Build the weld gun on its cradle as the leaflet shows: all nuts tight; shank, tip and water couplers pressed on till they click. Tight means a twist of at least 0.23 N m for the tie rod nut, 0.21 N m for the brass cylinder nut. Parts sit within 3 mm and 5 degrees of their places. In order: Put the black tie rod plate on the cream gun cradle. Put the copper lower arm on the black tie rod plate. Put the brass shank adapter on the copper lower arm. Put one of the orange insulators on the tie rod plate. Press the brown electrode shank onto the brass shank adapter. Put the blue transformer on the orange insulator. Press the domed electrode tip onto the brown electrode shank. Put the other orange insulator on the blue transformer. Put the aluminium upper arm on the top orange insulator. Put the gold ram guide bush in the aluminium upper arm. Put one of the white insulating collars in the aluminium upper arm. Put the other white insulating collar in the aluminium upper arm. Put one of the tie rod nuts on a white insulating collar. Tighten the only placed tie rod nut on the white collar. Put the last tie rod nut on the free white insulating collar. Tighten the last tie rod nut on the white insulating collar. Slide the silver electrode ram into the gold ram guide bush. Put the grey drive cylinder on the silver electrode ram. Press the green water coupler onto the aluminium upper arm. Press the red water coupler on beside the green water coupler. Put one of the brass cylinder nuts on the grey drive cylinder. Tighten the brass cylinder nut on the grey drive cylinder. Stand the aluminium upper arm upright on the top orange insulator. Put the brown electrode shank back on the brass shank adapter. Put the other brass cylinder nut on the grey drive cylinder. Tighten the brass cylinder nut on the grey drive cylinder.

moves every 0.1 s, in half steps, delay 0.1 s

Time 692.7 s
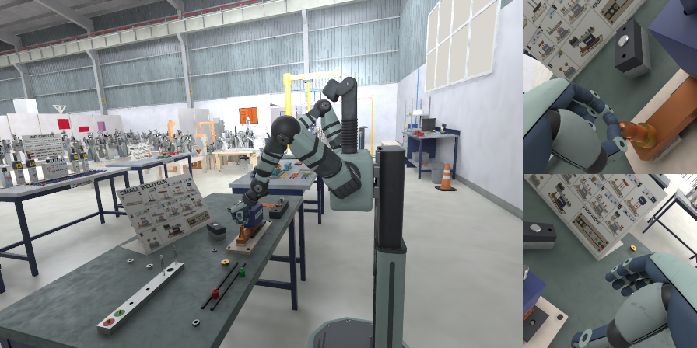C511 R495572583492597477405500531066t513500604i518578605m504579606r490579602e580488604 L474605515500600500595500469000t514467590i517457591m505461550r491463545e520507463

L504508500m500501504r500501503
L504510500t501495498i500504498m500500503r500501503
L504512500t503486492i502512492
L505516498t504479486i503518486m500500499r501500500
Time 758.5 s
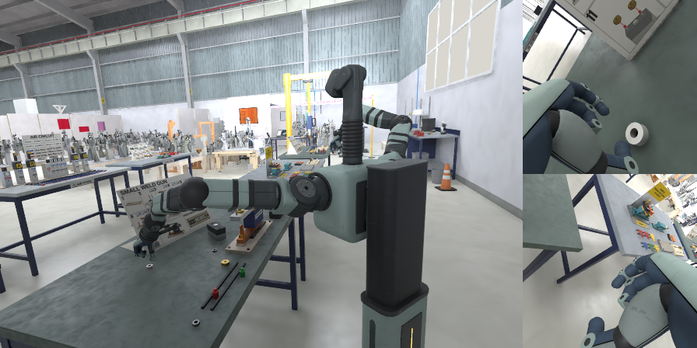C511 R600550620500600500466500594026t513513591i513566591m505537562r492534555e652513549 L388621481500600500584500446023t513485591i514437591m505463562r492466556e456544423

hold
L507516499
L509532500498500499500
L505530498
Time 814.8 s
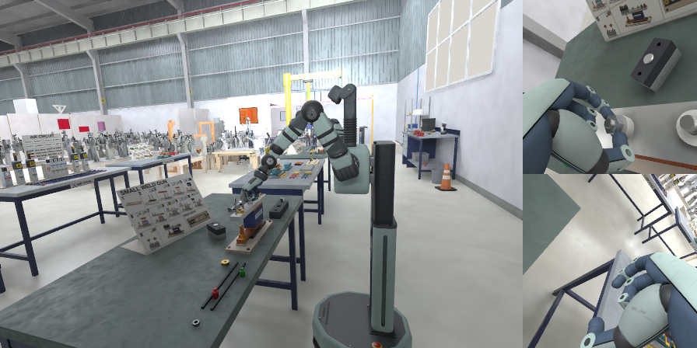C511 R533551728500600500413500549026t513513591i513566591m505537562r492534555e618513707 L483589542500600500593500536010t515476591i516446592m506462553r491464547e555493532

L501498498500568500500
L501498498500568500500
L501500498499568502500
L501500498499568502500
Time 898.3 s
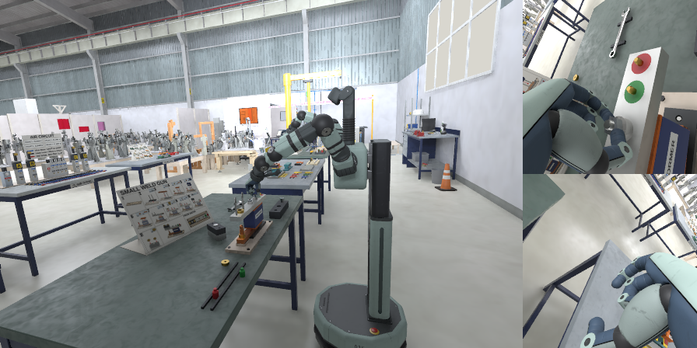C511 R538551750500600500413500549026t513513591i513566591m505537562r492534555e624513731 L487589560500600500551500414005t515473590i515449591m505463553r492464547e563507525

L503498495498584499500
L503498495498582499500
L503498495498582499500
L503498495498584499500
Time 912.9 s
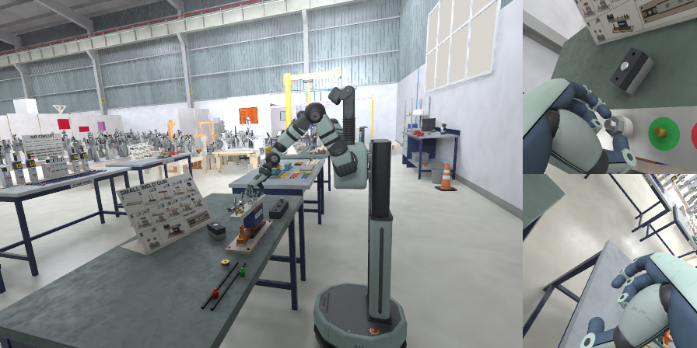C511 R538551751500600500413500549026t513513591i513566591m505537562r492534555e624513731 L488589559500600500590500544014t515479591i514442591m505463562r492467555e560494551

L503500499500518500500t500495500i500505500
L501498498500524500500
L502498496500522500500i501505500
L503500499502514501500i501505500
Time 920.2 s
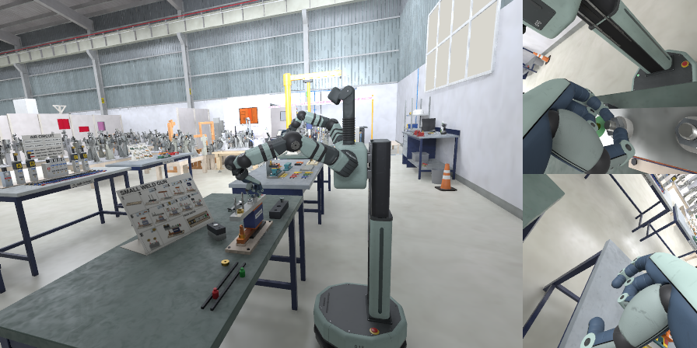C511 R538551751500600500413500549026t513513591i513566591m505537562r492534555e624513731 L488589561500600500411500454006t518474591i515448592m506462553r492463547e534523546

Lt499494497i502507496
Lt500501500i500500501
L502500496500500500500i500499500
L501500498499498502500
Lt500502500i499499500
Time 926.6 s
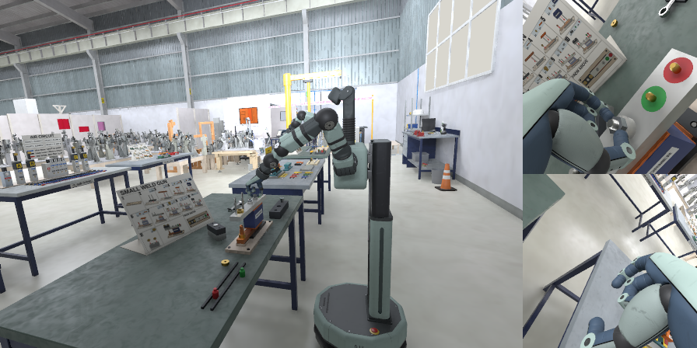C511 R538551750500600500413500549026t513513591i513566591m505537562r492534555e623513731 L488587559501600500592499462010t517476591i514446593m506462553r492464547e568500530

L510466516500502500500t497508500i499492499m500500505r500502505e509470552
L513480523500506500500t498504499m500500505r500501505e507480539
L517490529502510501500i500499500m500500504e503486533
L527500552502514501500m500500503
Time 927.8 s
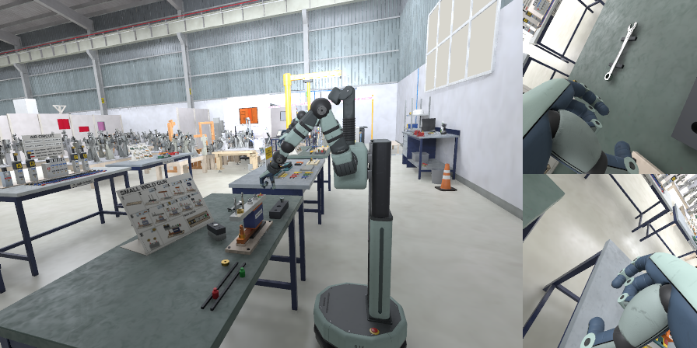C511 R538551751500600500413500549026t513513591i513566591m505537562r492534555e623513731 L505589596500600499575499434024t513485591i513436592m506463562r492466555e566489556

L542538585501524498500
L541538582502522501500
L541538582502522501500
L541538582500522500500
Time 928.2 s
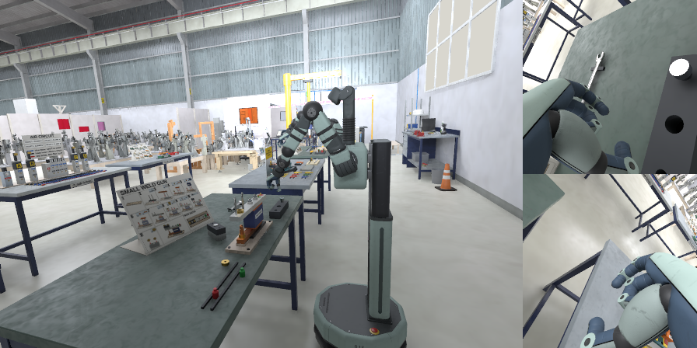C511 R538551751500600500413500549026t513513591i513566591m505537562r492534555e623513731 L514598615500600499562499422024t513485591i513436592m506463562r492466555e559492568

L538536578500522500500
L534532569502520501500
L527524552502514501500
L516512526
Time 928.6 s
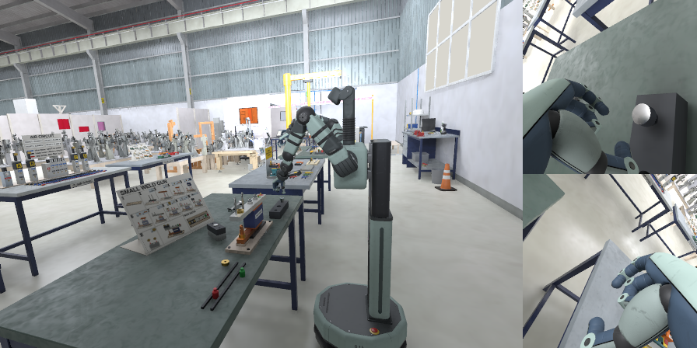C511 R538551751500600500413500549026t513513591i513566591m505537562r492534555e624513731 L522606633500600499549499413024t513485591i513436592m506463562r492466555e554496581

L506502505500502500500
hold
hold
hold
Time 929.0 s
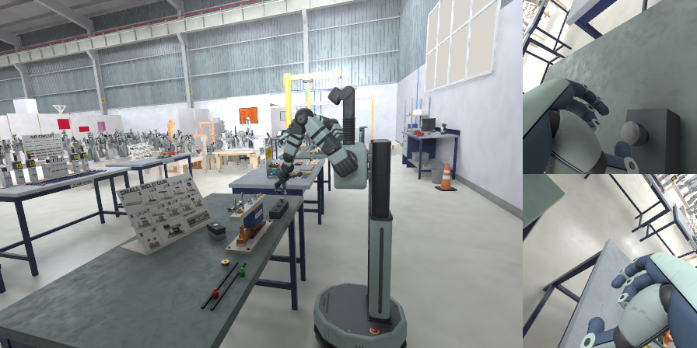C511 R538551751500600500413500549026t513513591i513566591m505537562r492534555e624513731 L524607637500600499546499411024t513485591i513436592m506463562r492466555e553498584

hold
L499498497
L498498495
hold
hold
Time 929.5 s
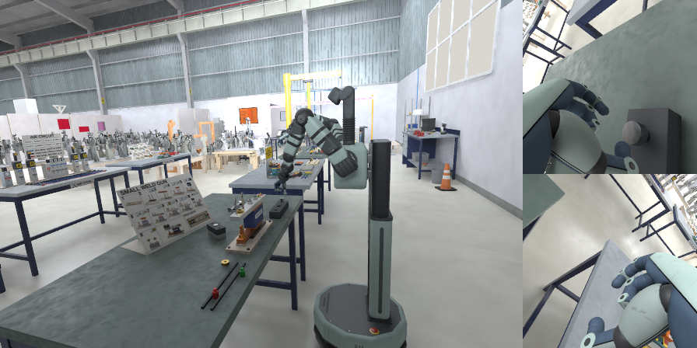C511 R538551751500600500413500549026t513513591i513566591m505537562r492534555e624513731 L524607636500600499546499411024t513485591i513436592m506463562r492466555e553498584

hold
L503518499502500501500
L504534500
L503534499
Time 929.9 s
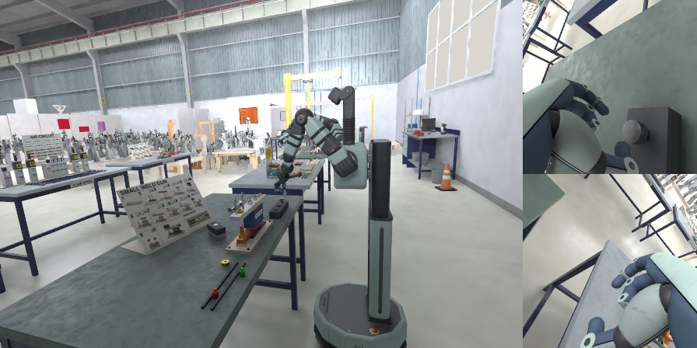C511 R538551751500600500413500549026t513513591i513566591m505537562r492534555e624513731 L524609636500600500546500411024t513485591i513436592m506463562r492466555e552499584

L501526498
L502522496
L502518496t500499500i500502500
L502512496t501495500i501505500
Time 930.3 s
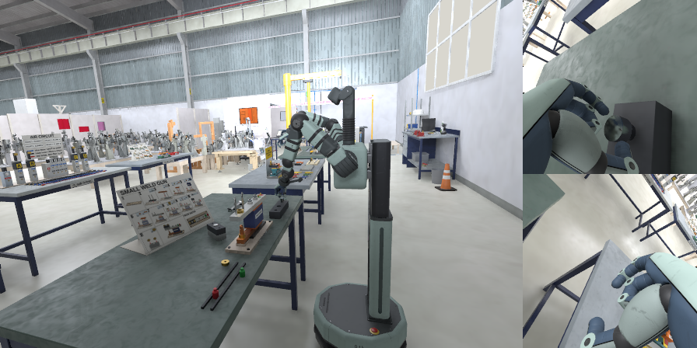C511 R538551751500600500413500549026t513513591i513566591m505537562r492534555e624513731 L524615637500600500546500411024t513485591i513436592m506463562r492466555e548503587

L501506498i501505500
Li501505500
Li500505500
Lt500498500i500505500
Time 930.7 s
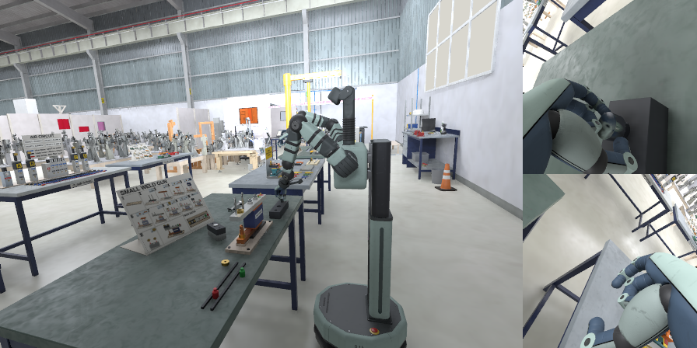C511 R538551751500600500413500549026t513513591i513566591m505537562r492534555e624513731 L524617637500600500546500411016t514481591i514441592m506463562r492466555e547505587

L502498496t500498500i500505500
Lt500500499i501502499
Lt500496498i501505497m500500498r500500498
Lt501492497i502508496m500500497
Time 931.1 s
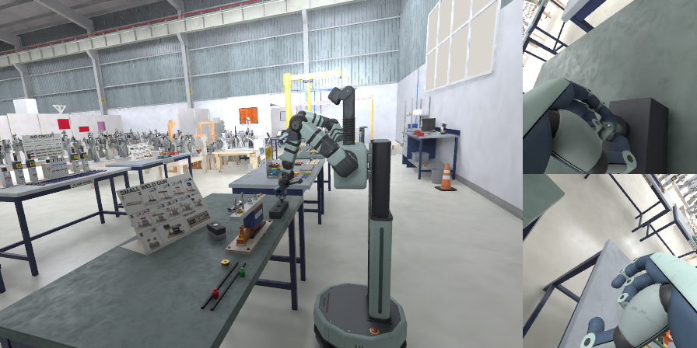C511 R538551751500600500413500549026t513513591i513566591m505537562r492534555e624513731 L524617637500600500546500411014t514480591i514445592m506463562r492466555e547505587

Lt500491497i501508496r500500497
Lt501490497i502510496m500500497
Lr500500498
Lm500500497r500500498
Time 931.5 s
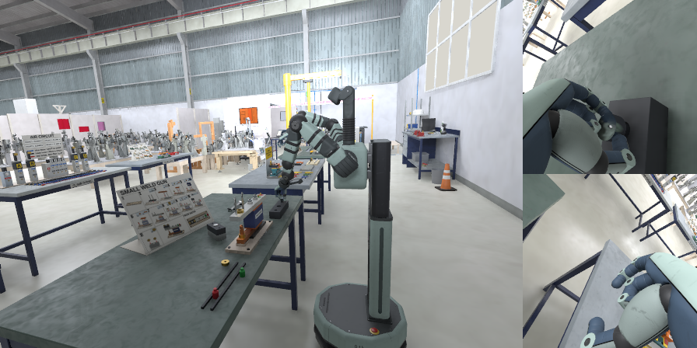C511 R538551751500600500413500549026t513513591i513566591m505537562r492534555e624513731 L524617636500600500546500411012t514479590i515445591m506463559r492466552e547505587

L501490498i501511495r500500498
L502478496
L504468497m500500498r500499498
L504460497
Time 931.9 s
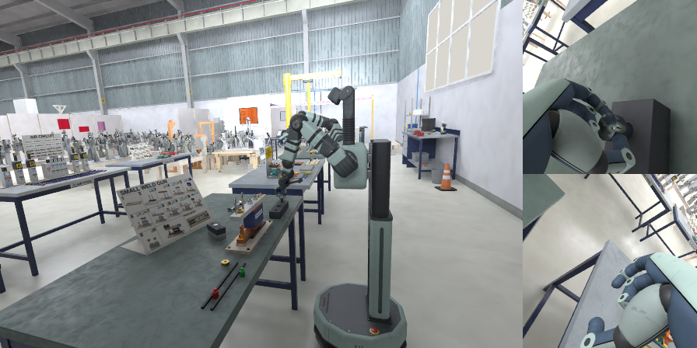C511 R538551751500600500413500549026t513513591i513566591m505537562r492534555e624513731 L524615636500600500546500411012t514478591i515445592m506463556r492466550e548503587

L502448496
L498438495m500499498r500499498
L495438484
L489442469500498500500
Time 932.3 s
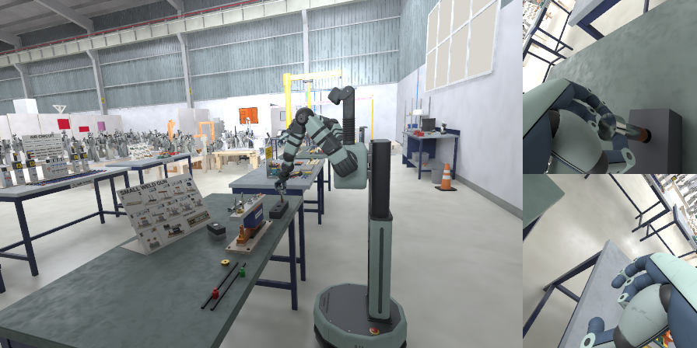C511 R538551751500600500413500549026t513513591i513566591m505537562r492534555e624513731 L524605636500600500546500411012t514478591i515445592m506463554r492465548e555496583

L476446447500494500500
L465448428500492500500
L464450418500492500500
L462448417500492500500
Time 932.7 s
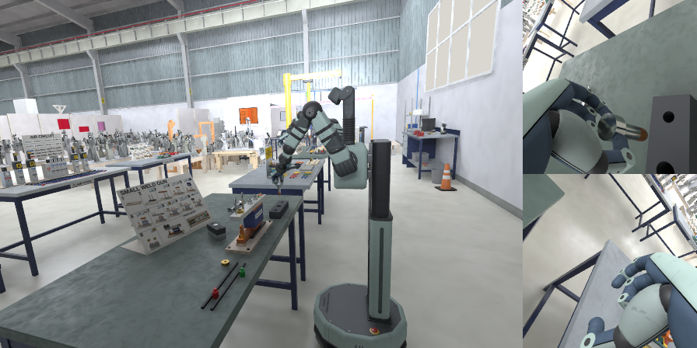C511 R538551751500600500413500549026t513513591i513566591m505537562r492534555e624513731 L519593626500600500549500413013t514478591i515445592m506462553r492465547e562490571

L462448417500492500500
L463448420500492500500
L461448419500492500500
L462450417500490500500e525496470
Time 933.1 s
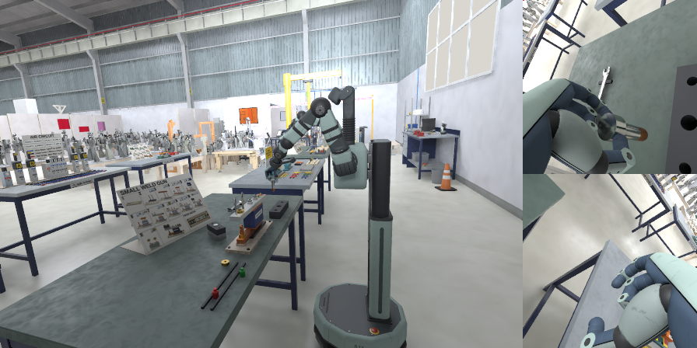C511 R538551751500600500413500549026t513513591i513566591m505537562r492534555e624513731 L510582608500600500554500416013t514478591i515445592m506462553r492465547e568488556

L464450418500490500500e523486516
L464448421500492500500e516486538
L463448423499492502500e505494521
L462448422500492500500e496502503
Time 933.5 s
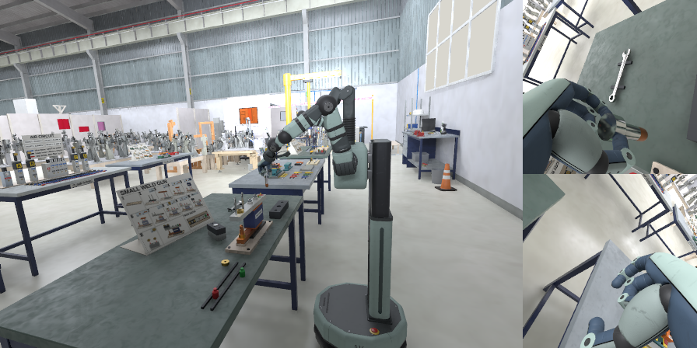C511 R538551750500600500413500549026t513513591i513566591m505537562r492534555e624513731 L501571591500600501560500420013t514478591i515445592m506462553r492465547e574486556

L462450417500492500500e491506486
L463450415500492500500
L466452422500492500500
L469456430500492500500
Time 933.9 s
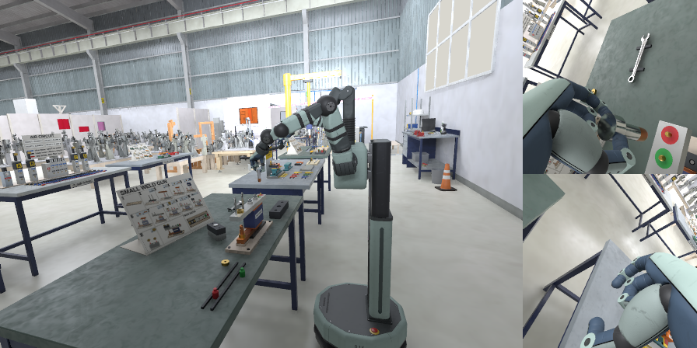C511 R538551751500600500413500549026t513513591i513566591m505537562r492534555e624513731 L492560573500600500565500424013t515478591i515445592m506462553r492465547e573487553

L482472457
L494490486
hold
hold
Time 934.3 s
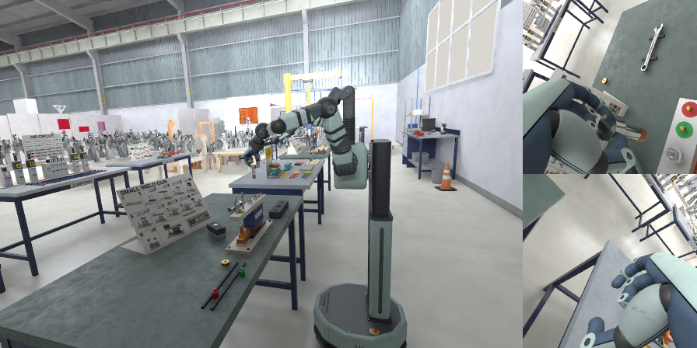C511 R538551750500600500413500549026t513513591i513566591m505537562r492534555e624513731 L488554563500600501567500426013t515478591i515445592m506462553r492465547e572489548

hold
hold
L504498497
L505498498
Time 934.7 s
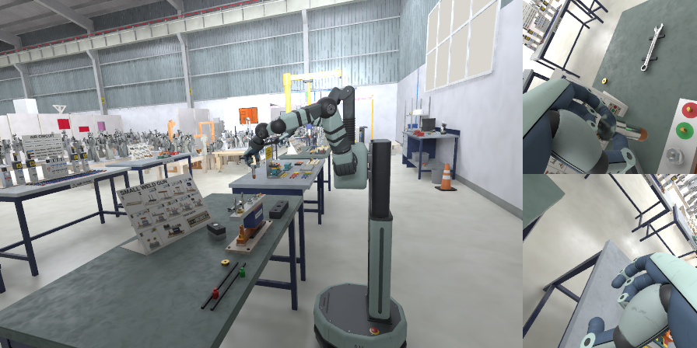C511 R538551750500600500413500549026t513513591i513566591m505537562r492534555e624513731 L488554564500600500567500426013t515478591i515445592m506462553r492465547e572489548

L504498500
hold
hold
hold
B500503500
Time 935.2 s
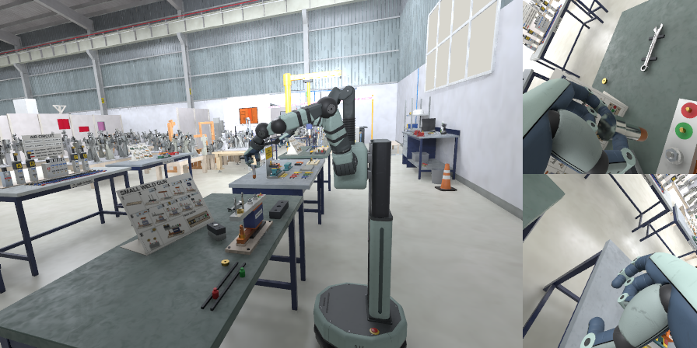C511 R538551751500600500413500549026t513513591i513566591m505537562r492534555e624513731 L488554564500600500567500426013t515478591i515445592m506462553r492465547e572489548

B500512500
B499525499
B499537499
B499548499
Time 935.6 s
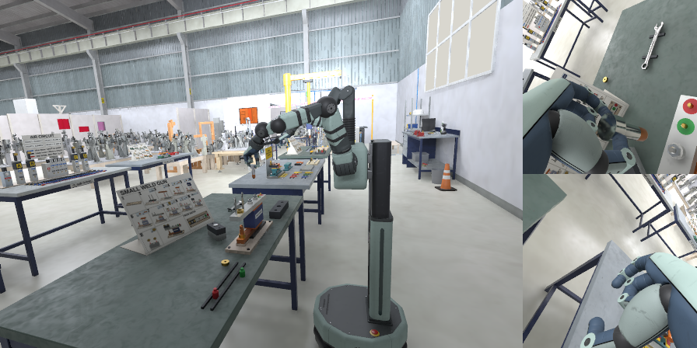C511 R537551747500600499413500549026t513513591i513566591m505537562r492534555e622513726 L487554561500600500567500426013t515478591i515445592m506462553r492465547e570489543

B498555499
B498558499
B498557499
B499553499
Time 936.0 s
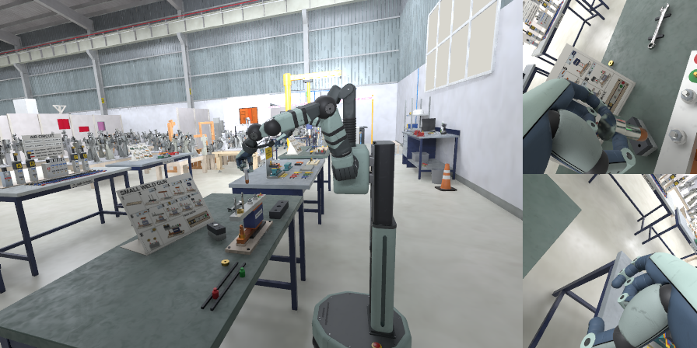C511 R531550723500600500413500549026t513513591i513566591m505537562r492534555e616513704 L480555536500600501567500426013t515478591i515445592m506462553r492465547e564489521

B499545499
B499534500
B499521500
B500508500
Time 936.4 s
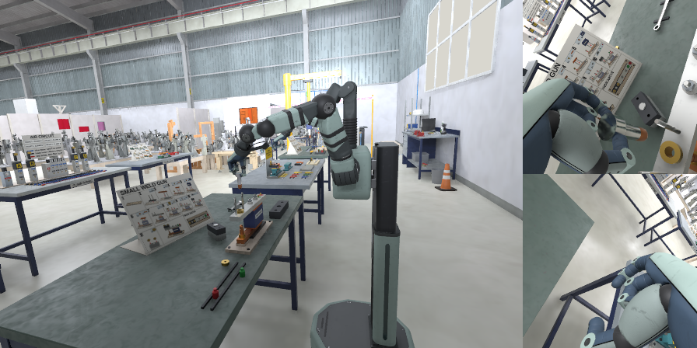C511 R526550703500600500413500549026t513513591i513566591m505537562r492534555e611513685 L474555517500600501567500426013t515478591i515445592m506462553r492465547e558489502

hold
hold
hold
hold
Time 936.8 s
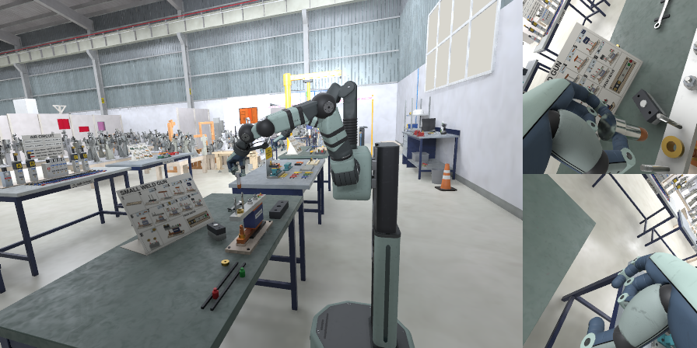C511 R526551704500600499413500549026t513513591i513566591m505537562r492534555e611513683 L474554517500600500567500426013t515478591i515445592m506462553r492465547e558489500

hold
hold
hold
hold
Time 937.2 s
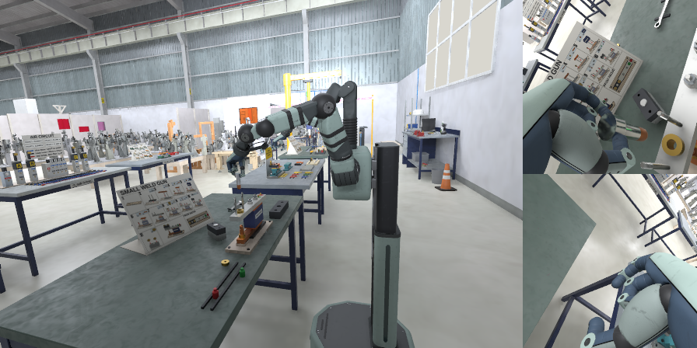C511 R525550702500600500413500549026t513513591i513566591m505537562r492534555e611513683 L474554516500600501567500426013t515478591i515445592m506462553r492465547e558489500

L501528503
L500558500
L498572499
L498568499
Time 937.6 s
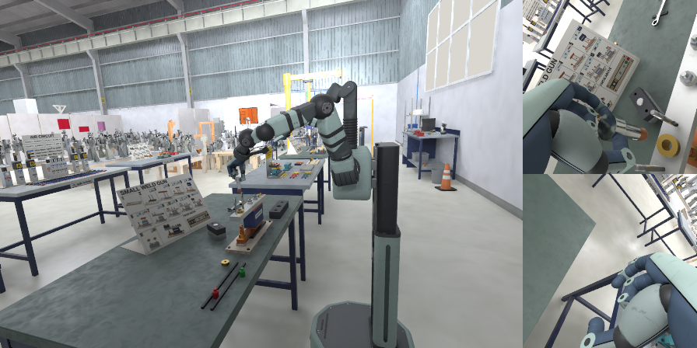C511 R526551703500600500413500549026t513513591i513566591m505537562r492534555e611513683 L474560517500600500567500426013t515478591i515445592m506462553r492465547e556490501

L498554499
L502536501
L503518499
L503504499
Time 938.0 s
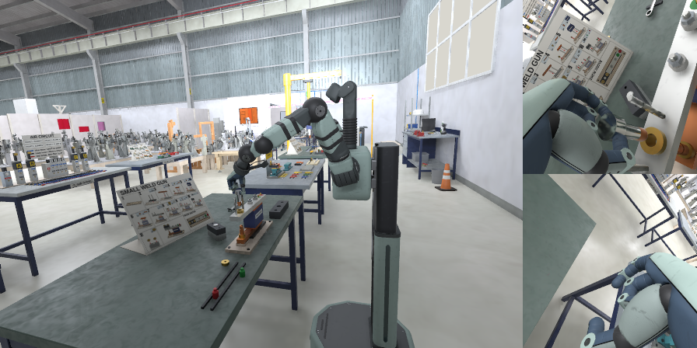C511 R525551703500600500413500549026t513513591i513566591m505537562r492534555e611513683 L473573517500600500567500426013t515478591i515445592m506462553r492465547e550492501

hold
hold
L501504498496500500500
L501512498492500498500
